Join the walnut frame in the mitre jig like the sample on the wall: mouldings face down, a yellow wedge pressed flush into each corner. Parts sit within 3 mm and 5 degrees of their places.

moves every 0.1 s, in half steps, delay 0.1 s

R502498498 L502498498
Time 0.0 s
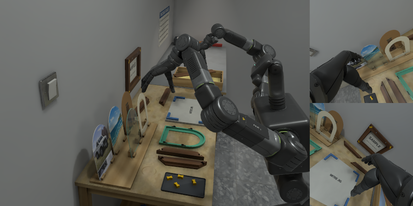C525 R562627649500600500401500513096t515488623i521606624m504606625r487607622l472604602e658609650 L508615529500600500599500487096t515512623i521394624m504394625r487393622l472396602e557608463

hold
R504500502
R506506506498500502500
R511514511494500502500e509522509
R513522515492498503500e511528513
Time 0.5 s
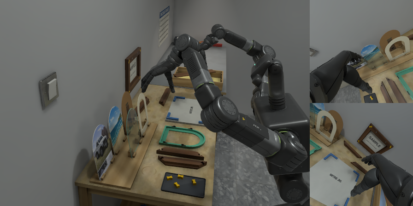C525 R563628650499600499401500513096t515488623i521606624m504606625r487607622l472604602e658611650 L508615529500600500599500487096t515512623i521394624m504394625r487393622l472396602e557608463

R513530519490498503500e513536515
R511538519488496503500e511546519
R509548515486494503500e507554522
R503554508486492503500e503560522
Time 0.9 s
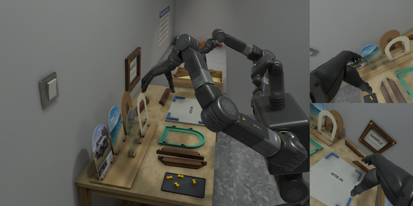C525 R565635654498600491401499511096t515488623i521606624m504606625r487607622l472604602e661618653 L508615529500600500599500487096t515512623i521394624m504394625r487393622l472396602e557608463

R496560500486488505500
R489564489484484505500e490572523
R478564477484480505500e478574524
R469566462486476505500e463574523
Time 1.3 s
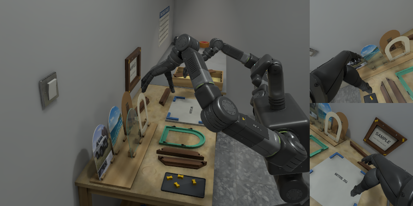C525 R563648654496598480400496502096t515488623i521606624m504606625r487607622l472604602e661631658 L508615529500600500599500487096t515512623i521394624m504394625r487393622l472396602e557608463

R460560447488472505500e455568519
R455554429490468505500e445560518
R450546417492466505500
R447536405496462506500e426544507 Le502500502
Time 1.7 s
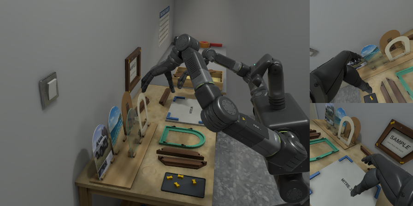C525 R555661642498596471402492482096t515488623i521606624m504606625r487607622l472604602e653645662 L508615529500600500599500487096t515512623i521394624m504394625r487393622l472396602e557608463

R449528399501462508500e420534503
R453516393505460508500e418516500
R459514393509460507500e422504495
R467506394513460507500e421492491
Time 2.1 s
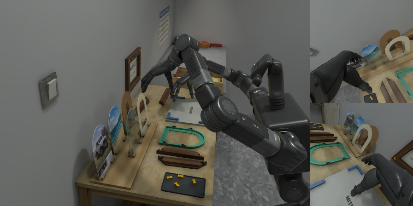C525 R545666622502596472411489456096t515488623i521606624m504606625r487607622l472604602e637652663 L508615529500600500599500487096t515512623i521394624m504394625r487393622l472396602e557608463

R473502400515462507500e423482487
R480500409515466507500e435476486
R486498419517468507500e441470484
R491498428517472507500e449466483
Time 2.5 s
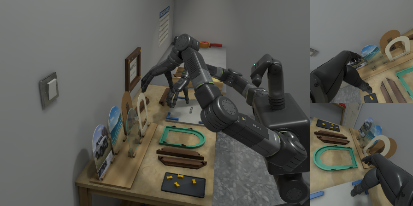C525 R539668603503598482426490433096t515488623i521606624m504606625r487607622l472604602e622649660 L508615529500600500599500487096t515512623i521394624m504394625r487393622l472396602e557608463

R494496438517476507500e455468483
R497498450516480505500e463472484
R499498460514484503500e471470486
R500498470512488503500e477474488
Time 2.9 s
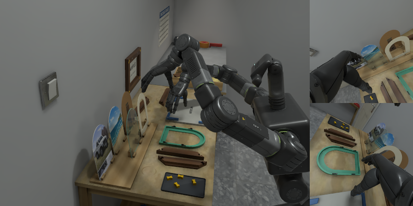C525 R538668592501600495439497421096t515488623i521606624m504606625r487607622l472604602e612642657 L508615529500600500599500487096t515512623i521394624m504394625r487393622l472396602e557608463

R501496480508492503500e487484493
R501496488504494502500
hold
hold
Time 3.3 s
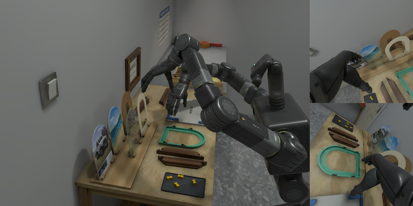C525 R537667588500600500443500418096t515488623i521606624m504606625r487607622l472604602e609638655 L508615529500600500599500487096t515512623i521394624m504394625r487393622l472396602e557608463

hold
R502498498
hold
R504496496
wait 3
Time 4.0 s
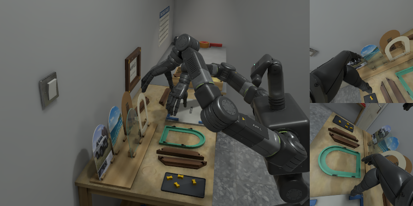C525 R538667588500600500443500418096t515488623i521606624m504606625r487607622l472604602e609638655 L508615529500600500599500487096t515512623i521394624m504394625r487393622l472396602e557608463

B499500503
B495500514
B489500530
B483500547
B479499558
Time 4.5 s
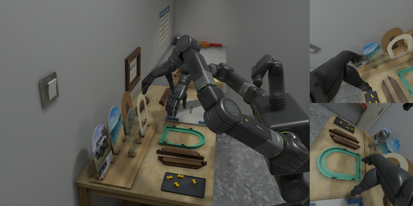C525 R537668583501600499447500415096t515488623i521606624m504606625r487607622l472604602e605638653 L509615523500600499600499491096t515512623i521394624m504394625r487393622l472396602e562608459

B476499567
B475499569
B475499568
B477499563
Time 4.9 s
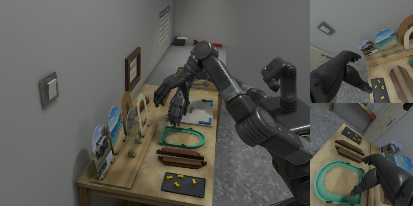C525 R538667560500600500463500407096t515488623i521606624m504606625r487607622l472604602e592638641 L522615495500600500600500510096t515512623i521394624m504394625r487393622l472396602e585608442

B481499554
B486500540
B492500522
hold
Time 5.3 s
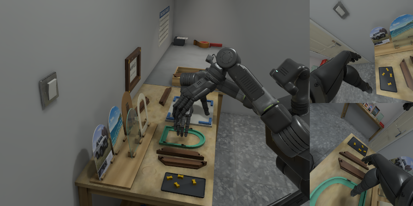C525 R542667540500600500479500402096t515488623i521606624m504606625r487607622l472604602e582638629 L537615474500600500597500526096t515512623i521394624m504394625r487393622l472396602e607608432

hold
hold
hold
hold
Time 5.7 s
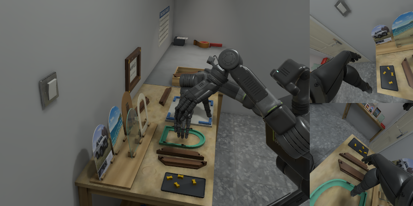C525 R542668539501600500480500402096t515488623i521606624m504606625r487607622l472604602e581638628 L537615473500600500596500527096t515512623i521394624m504394625r487393622l472396602e608608431

hold
hold
hold
R500502496t500502501i500498501m500498500r500498500l500499501 L511512479
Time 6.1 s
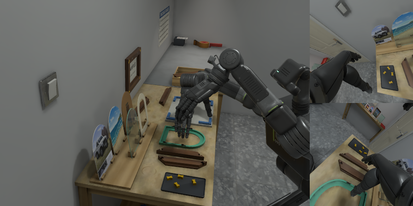C525 R542667538500600500480500402096t515488623i521606624m504606625r487607622l472604602e581638628 L537615473500600500596500527096t515512623i521394624m504394625r487393622l472396602e609608431

R497506492t500507501i500493501m500492500r500492500l500495503 L523528456
R497512488t500511501i500489501m500488500r500488500l500492504 L535546425
R495514486t500513500i500487500m500488500r500488500l501492504 L542560407
R493518484t500512500i500489500m500488500r500488500l501492504 L545572395
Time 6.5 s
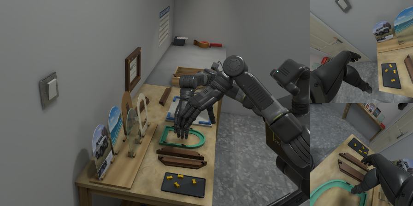C525 R541669537500600500480500402089t515495624i521598626m504599625r488599622l472600605e581639627 L541620465500600500596500527096t515512623i521394624m504394625r487393622l472396602e612612422

R491522485t500512500i500489500m500488500r500488500l500493503 L547576397
R489526483t500507500i500495500m500490500r500490500l500491502 L544582405
R489528483t500506500i500495500m500495500r500495500l500493501 L537586419
R489530483i500499500m500499500r500498500l500494500 L525580448
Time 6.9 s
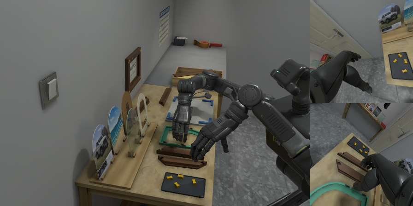C525 R539674534501600500480500402061t515509624i521585625m504584625r488584622l472589609e579640625 L550636445500600500596500527096t515512623i521394624m504394625r487393622l472396602e623625402

R489532485t500510500i500495500m500499500 L512564477
R491530487500500502500t500501500i500499500l500499500 L504536496
R493530490t500506500i500496500m500497500
R498526494t500496500i500500499m500499500 L502498502
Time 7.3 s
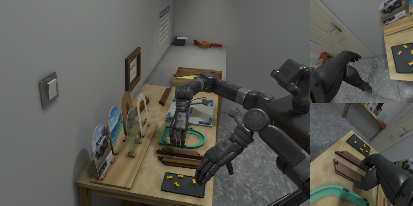C525 R536681531500600500480500402051t515516624i521581625m504582625r488582622l472584609e576642622 L553650437500600500596500527096t515512623i521394624m504394625r487393622l472396602e630634395

R500522496t500497500i500501500
R502518498i500501500
R500514500e500500500
hold
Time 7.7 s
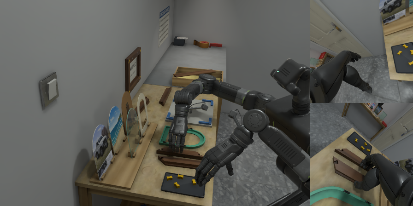C525 R536686530500600500480500402054t515513624i521582625m504581625r488582622l472584609e575644622 L553650438500600500596500527096t515512623i521394624m504394625r487393622l472396602e630634395

hold
hold
R502498500
hold
L502496500
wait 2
